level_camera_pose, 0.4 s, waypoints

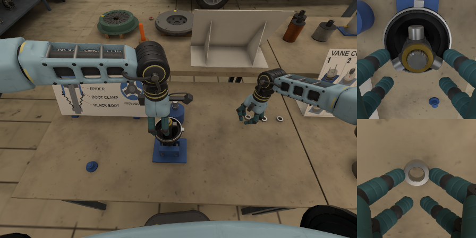R 303 615 414, -7 100 -5, 68 1 -74, 24, tips 18 -20 131, 19 21 131, -19 12 130, -19 -12 129. L -55 438 281, 0 100 0, -1 0 -100, 57, tips 19 37 131, 19 -37 131, -19 -36 131, -19 36 131. Base. Head -4 56. Camera 661, 0 83 56, 100 0 0
R576654353493600495568501426024t500500500i500500500m500500500r500500500 L486610320500600500499500400057t500500500i500500500m500500500r500500500 B500500500 E500500

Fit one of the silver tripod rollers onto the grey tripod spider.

R556638343453584474549500413010t500505499i500491498 L483599316500600500499500400057
